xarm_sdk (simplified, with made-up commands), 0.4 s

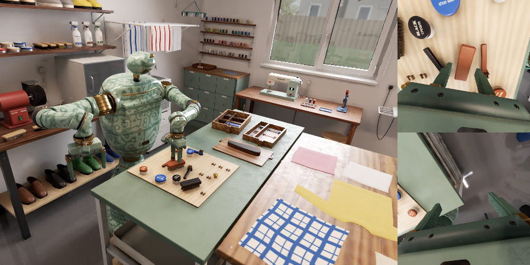R 432 -527 174, 1 0 -100, -21 -98 0, 110. L 502 -91 75, 0 0 -100, -96 29 0, 54. Base. Camera 1270 -938 757, -54 73 -42, 78 62 7
right.set_servo_cartesian([432.4, -527.1, 174.2, -179.8, -0.4, -11.9])
right.set_gripper_position(850)
left.set_servo_cartesian([501.6, -91.2, 74.7, -179.8, -0.2, -106.8])
left.set_gripper_position(417)
base.move(0.0, 0.0, 0.0)

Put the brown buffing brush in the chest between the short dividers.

left.set_servo_cartesian([501.8, -91.7, 50.9, -179.8, -0.2, -106.8])
base.move(0.0, 0.1, 0.0)
